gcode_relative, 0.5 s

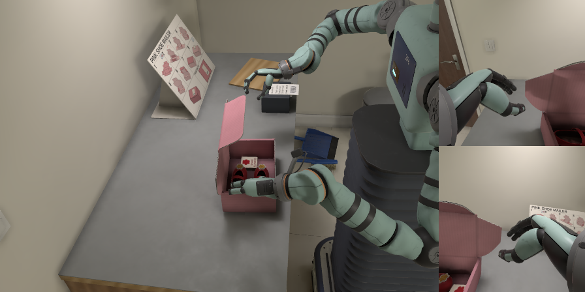R 476 -153 213, 49 54 -69, 87 -37 33, 32, tips 13 17 104, 18 61 105, 3 62 105. L 489 264 208, 45 -60 -67, -88 -40 -23, 32, tips 13 -17 105, 17 -61 106, 4 -62 105. Base. Camera 419 962 937, 13 -75 -64, -99 -10 -8

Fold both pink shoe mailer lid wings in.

T1 G91 G1 X67.0 Y-16.4 Z-14.4 A15.9 B8.0 C-2.3 S32.0
T2 G91 G1 X62.8 Y-1.5 Z-10.9 A-12.7 B5.2 C3.2 S31.8
